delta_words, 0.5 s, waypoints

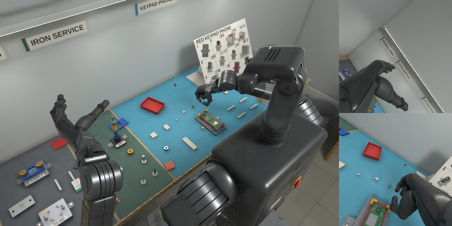R 171 882 943, -8 99 -8, -61 1 79, 4, tips 18 33 106, 18 61 107, 6 43 73, -10 40 65, -21 39 59. L -219 443 477, 12 -7 99, 99 0 -12, 96, tips 15 12 123, 21 -106 124, 4 -106 125, -13 -107 122, -28 -104 102. Base. Camera 1743, 1 71 70, 100 -1 0

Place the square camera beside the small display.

R left 28 down 14 away 37 tipaway 5 ccw 1 tipright 5t500500501i500500500m500500501r500500500l500500500 L right 0 tipaway 0
